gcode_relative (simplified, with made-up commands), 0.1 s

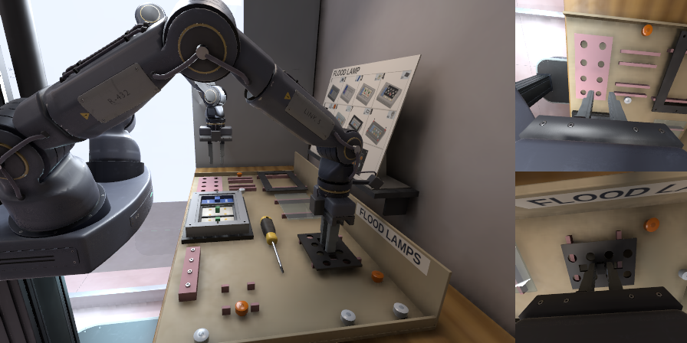R 609 -196 42, 0 0 -100, 0 -100 0, 20. L 367 252 119, 0 0 -100, 100 0 0, 26. Base. Camera 369 -672 365, 15 94 -30, 99 -15 2

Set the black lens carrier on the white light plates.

T1 G91 G1 X0.0 Y0.0 Z0.0 A0.0 B0.0 C0.0 S9.0
